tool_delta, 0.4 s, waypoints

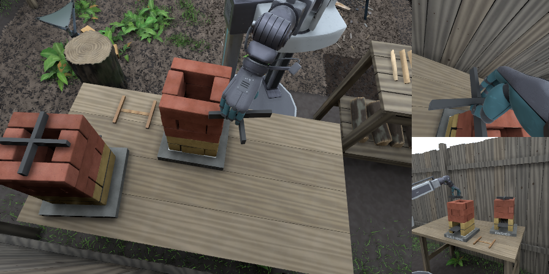R 120 589 357, 0 100 0, -53 0 -85, 24, tips 15 24 122, 20 68 123, 4 58 123, -12 69 119, -26 72 107. Base. Camera 990, 4 90 44, 100 -4 0

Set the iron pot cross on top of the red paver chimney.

R370475442500500518485t499532487i501486497m501490495r500495499l498497500 B500500500
